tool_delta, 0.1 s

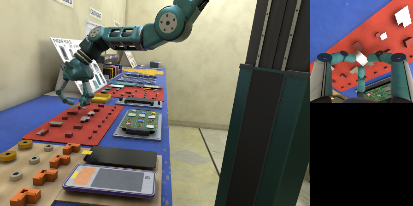R -251 219 725, 0 100 1, 92 0 39, 29, tips 0 -23 136, 20 12 137, -20 11 137. Base. Camera 262, 2 25 97, 100 -9 0

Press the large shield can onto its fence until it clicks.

R489514498500499462497t500500500i498499499m503499499 B500500500
